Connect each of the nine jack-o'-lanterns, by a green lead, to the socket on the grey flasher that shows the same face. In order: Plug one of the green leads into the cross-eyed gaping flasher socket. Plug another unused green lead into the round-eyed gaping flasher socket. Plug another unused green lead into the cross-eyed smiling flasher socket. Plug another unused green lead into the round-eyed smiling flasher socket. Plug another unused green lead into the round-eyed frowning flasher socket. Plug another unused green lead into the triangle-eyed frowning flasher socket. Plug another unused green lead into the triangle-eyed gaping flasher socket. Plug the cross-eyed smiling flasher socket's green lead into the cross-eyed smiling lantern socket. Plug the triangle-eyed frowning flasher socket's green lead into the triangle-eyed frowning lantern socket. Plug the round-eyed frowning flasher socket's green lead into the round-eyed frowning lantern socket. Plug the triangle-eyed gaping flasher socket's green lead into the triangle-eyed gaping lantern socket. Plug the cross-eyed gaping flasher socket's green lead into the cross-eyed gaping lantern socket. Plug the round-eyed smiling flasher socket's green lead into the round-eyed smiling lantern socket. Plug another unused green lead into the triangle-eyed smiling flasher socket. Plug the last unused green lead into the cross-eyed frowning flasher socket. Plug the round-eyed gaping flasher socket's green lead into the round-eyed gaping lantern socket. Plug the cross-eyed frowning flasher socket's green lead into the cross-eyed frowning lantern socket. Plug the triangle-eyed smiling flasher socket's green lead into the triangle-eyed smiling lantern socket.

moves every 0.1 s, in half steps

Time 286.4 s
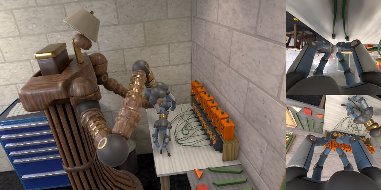C526 R518638488542590513539469587035t500473679i527500679m500527678r473500678e459613387 L507727521480565426578556528034t500527679i527500678m500473679r473500679e464709656

L497510499500498500500
L496524495500494500500
L495530493500494500500
L499528496499496498500e487510499
L499526498e489506500
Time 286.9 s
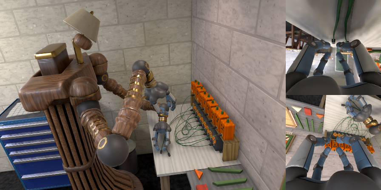C526 R518638488542590513539469587035t500473679i527500679m500527678r473500678e459613387 L507733519483564426577556531034t500527679i527500678m500473679r473500679e461712655

R497498503 L498522501500498500500t500497500i498500500m500503500r502500500e493506499
L496514501t500492500i492500500m500509500r508500500
L496510501t500491501i489500501m500511500r511500501
L498506501t500495498i491501496m500512494r511500495
L498504501t500490493i481502488m500520487r519500488
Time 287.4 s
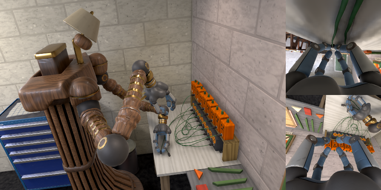C526 R518638489542590513539469587035t500473679i527500679m500527678r473500678e460613387 L507737519483564425576556532014t500517678i520497679m500483678r482500679e459713655

Lt500486489i475504481m500523483r523500483
Li477505484r517500488
Lt500491496i484508492m498508496r508498496
Lt500492496i486508492r506498497
Li485508492
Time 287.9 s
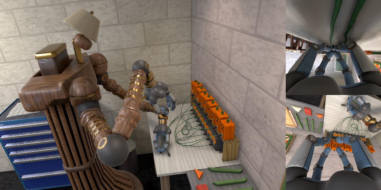C526 R518638489542590513539469587035t500473679i527500679m500527678r473500678e460613387 L507737519483564425576556532004t500516676i517495676m502492672r491502672e459713655

hold
hold
L498488501t500491495i484509491
L499474503
L498456505500492500500
